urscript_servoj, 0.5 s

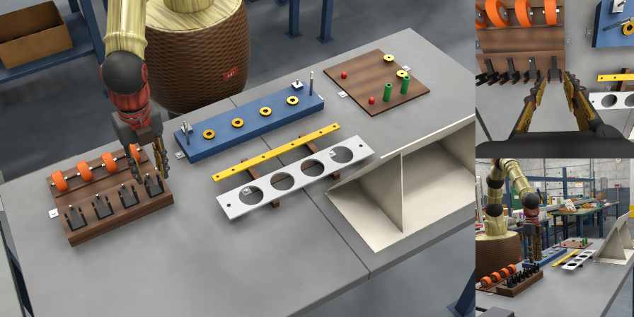R joints 46 30 24 74 0 52 -32, 493 -486 112, -1 1 -100, 25 97 0, 41. Torso joints 252. Camera 1237 -832 992, -53 43 -73, 67 74 -5
servoj([0.8099, 0.5198, 0.4252, 1.2887, -0.0027, 0.9124, -0.5604])
rq_move(175)
set_torso([0.252])

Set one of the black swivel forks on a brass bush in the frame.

servoj([0.8089, 0.5273, 0.4313, 1.2885, -0.0047, 0.8960, -0.5582])
rq_move(166)
